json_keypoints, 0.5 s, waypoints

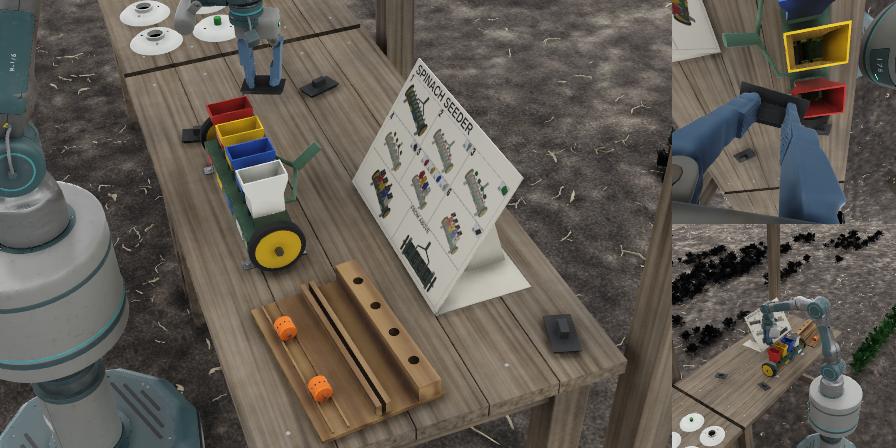R 493 -167 234, 1 1 -100, -67 74 0, 30. Base. Camera -400 -1503 1196, 48 60 -64, 75 -66 -5
{"arm": {"points": [492.5, -167.7, 354.5, 510.3, -185.3, 234.4, 476.5, -148.1, 234.5]}, "base": [0.0, 0.0, 0.000]}

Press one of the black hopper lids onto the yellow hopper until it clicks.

{"arm": {"points": [419.3, -196.3, 355.5, 428.9, -200.6, 235.5, 411.1, -191.1, 235.4]}, "base": [0.0, 0.1, 0.000]}
